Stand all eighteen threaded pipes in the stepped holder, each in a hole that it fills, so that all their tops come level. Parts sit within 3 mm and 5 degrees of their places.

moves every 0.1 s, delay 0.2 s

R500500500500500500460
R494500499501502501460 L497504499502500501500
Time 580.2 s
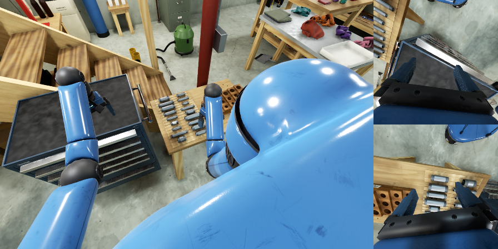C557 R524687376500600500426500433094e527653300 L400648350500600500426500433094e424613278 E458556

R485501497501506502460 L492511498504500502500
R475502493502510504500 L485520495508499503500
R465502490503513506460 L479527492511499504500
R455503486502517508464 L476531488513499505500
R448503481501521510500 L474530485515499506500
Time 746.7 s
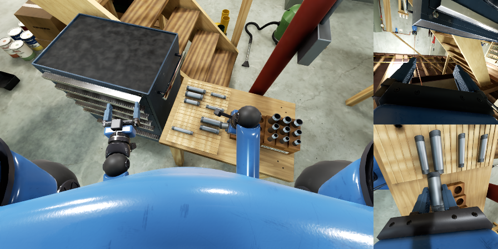C566 R548673324504596527522472594032e551653237 L434633328491505599400500491094e448634190 E500566

R545495512496503474500
R545496512495502474500
R545496512493502475500
R541498511492501475500
R536500509492500475500
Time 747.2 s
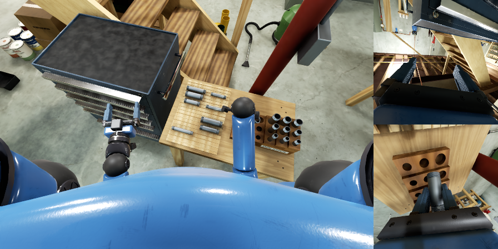C566 R573670331550584521512469594032e550653246 L434633328491505599400500491094e448634190 E500566

R526502506493500480500
R517503503495500486500
R509502502498500492500
R503501501
hold
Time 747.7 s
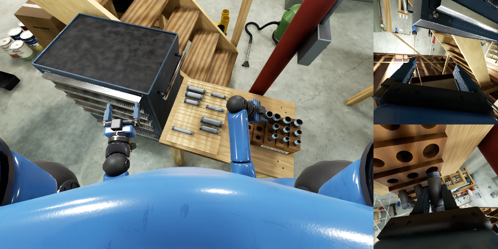C566 R590671335579561511503479598032e549653251 L434633328491505599400500491094e448634190 E500566

hold
R500500499
R500502500
R500504501500500499500
R500505501
R499505500
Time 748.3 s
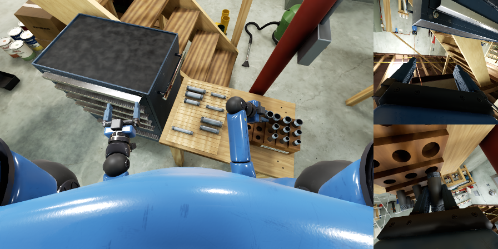C566 R590672336580559510503479598032e550653251 L434633328491505599400500491094e448634190 E500566

R499505499
R500504499
R500504498
R500505498499500500500
R500504500497500500500
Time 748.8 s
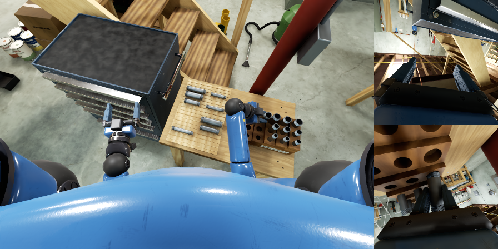C566 R590675336580559510503479598032e550653251 L434633328491505599400500491094e448634190 E500566

R500504501494500500500
R499503501493500501500
R499503502492500501500
R500503502492500500500
R500503502493500500500
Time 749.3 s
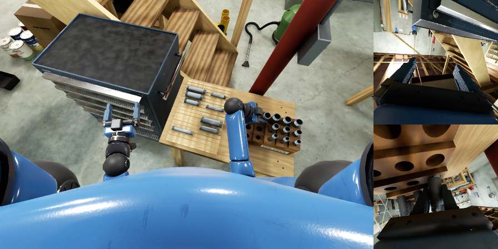C566 R590677336580559507502485599032e549653253 L434634328491505599400500491094e448634190 E500566

R500503502494500500500
R500503502495500500500
R499502502497500500500
hold
hold
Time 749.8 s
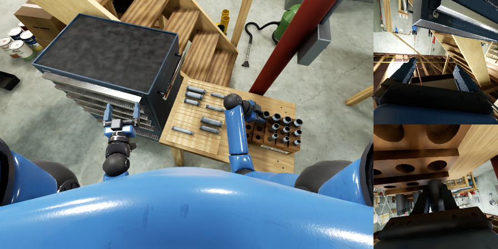C566 R591679337580560499503498600032e549653259 L434633328491505599400500491094e448634190 E500566

R500502500500500501510
R500501500500500501509
hold
R500500501
R500498500
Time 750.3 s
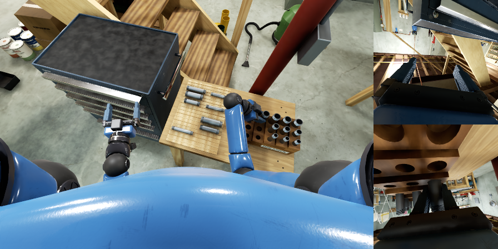C566 R591679338580560498503500600034e549652260 L434634328491505599400500491094e448634190 E500566

R499497500
R494495500
R488493501500500501500
R481492503503501506500
R473492506506501512500
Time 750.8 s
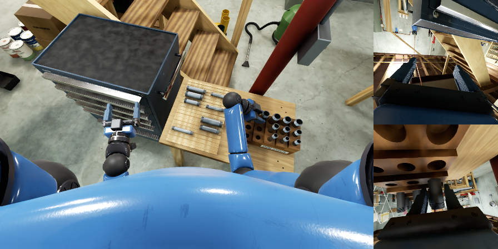C566 R589677338580560498503500600041e549652260 L434633328491505599400500491094e448634190 E500566

R465493510508501518500
R459496512509501523490
R457498514509501525500
R457500516509501525500
R458501516508500525500
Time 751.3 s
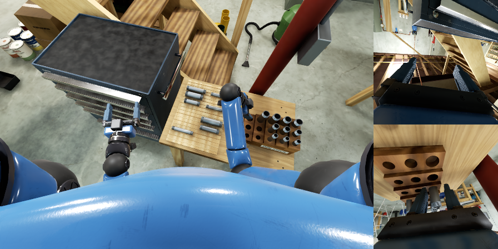C566 R570674342558582506506488599041e548652263 L434633328491505599400500491094e448634190 E500566

R458502516507500525500
R458503516506500525500
R459503516505499525500
R459504517504499525500
R459505517503500525500
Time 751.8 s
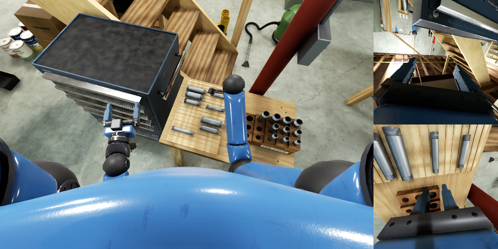C566 R547675351515597518514480597031e547651268 L434633328491505599400500491094e448634190 E500566

R459505516502500525500
R460506516501500525500
R460507517501500525500
R461507516500500525500
R466507514499501526500
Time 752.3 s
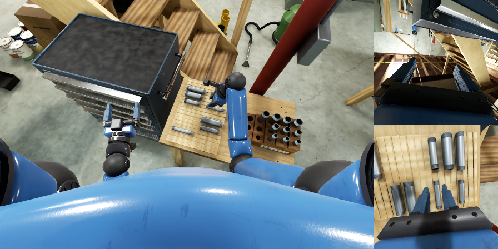C566 R524678360470593521522485596031e548650272 L434633328491505599400500491094e448634190 E500566

R472507513498502525500
R480506510498502520500
R488505506499502514500
R494504502500501508500
R497503501
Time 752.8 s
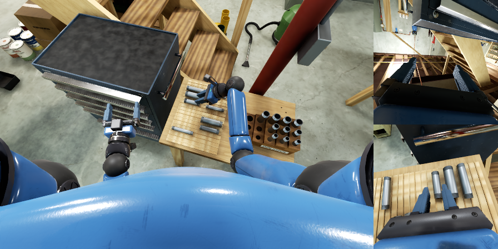C566 R509681366435574519528499596031e549649276 L434633328491505599400500491094e448634190 E500566

hold
hold
hold
R494503501
R488506503
R487512504
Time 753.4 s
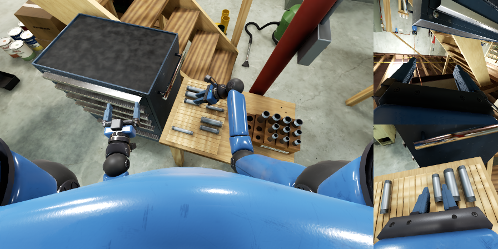C566 R507682367432571520528500596031e549649276 L434633328491505599400500491094e448634190 E500566

R489517503500499500500
R493517502
R497514501
R500510500
R501507499500500500484
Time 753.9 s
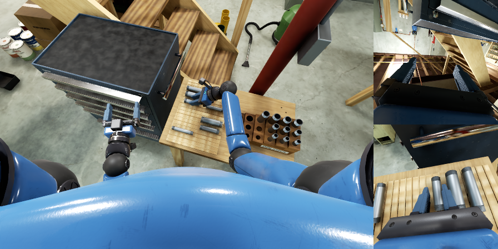C566 R502689368432571519527500596031e548648278 L434634328491505599400500491094e448634190 E500566

R501503500
R500500501
hold
R500500500
hold
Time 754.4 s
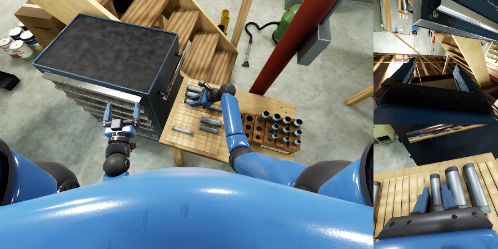C566 R501693369432571519527500596026e548648278 L434633328491505599400500491094e448634190 E500566

hold
R501492500
R502484499500500499500
R508476495501499493500
R516472490501498487500
R529473483501497481500
